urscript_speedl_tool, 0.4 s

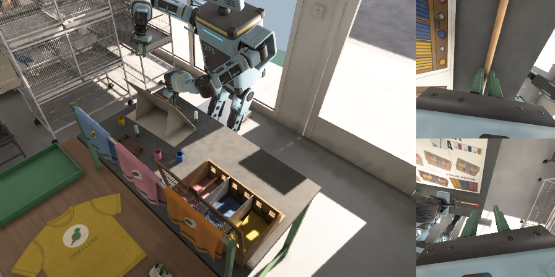R -394 912 1577, -15 98 -13, -96 -11 27, 34. L -226 1225 1506, -6 100 5, 65 0 76, 11. Base. Camera 1242, 0 72 70, 100 0 0

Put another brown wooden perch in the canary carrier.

speedl(in_tool([0.000, 0.000, 0.000, 0.00, 0.00, 0.00]), a=5) # right
rq_move(177) # right
speedl(in_tool([0.008, -0.005, -0.168, 0.01, 0.01, -0.02]), a=5) # left
rq_move(254) # left
set_base([0.000, 0.000, 0.000])
